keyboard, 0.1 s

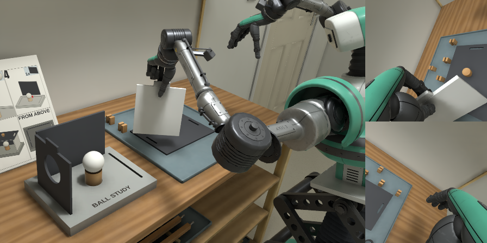R 246 297 1127, 0 100 0, -68 0 74, 96, tips 15 -12 123, 21 106 124, 4 106 125, -13 107 122, -28 104 102. L -19 406 949, -15 99 0, 15 3 -99, 0, tips 16 -38 124, 24 -53 126, 9 -53 125, -10 -42 56, -22 -42 51. Base. Camera 1395, 6 47 88, 99 -12 0

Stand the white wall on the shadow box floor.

L> a1 r1 s14 e4
